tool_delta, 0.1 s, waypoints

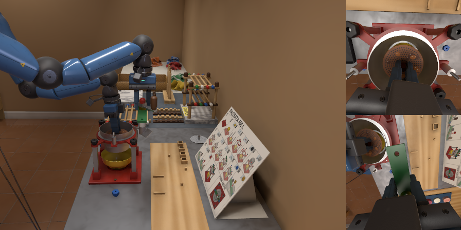R -99 357 958, 0 100 0, 100 0 9, 31. L -218 495 1038, 11 99 -1, -7 0 -100, 13. Base. Camera 683, 2 37 93, 100 -4 0

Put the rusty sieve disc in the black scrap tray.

R500500499500500500481 L505487451500500499487 B500500500
